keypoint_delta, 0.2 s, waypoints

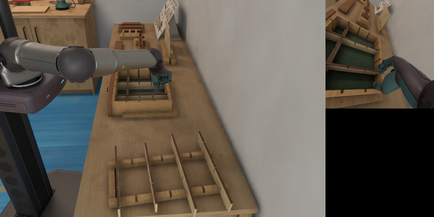R -4 611 1052, 1 100 4, 32 -4 95, 31, tips 15 24 124, 24 69 126, 6 70 125, -10 40 66, -21 39 59. Base. Camera 724, 1 57 82, 100 -2 0

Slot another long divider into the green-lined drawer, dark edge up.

R551500394485500499518501492t500499500i500501499m500500500r500500499l501500499 B499500500
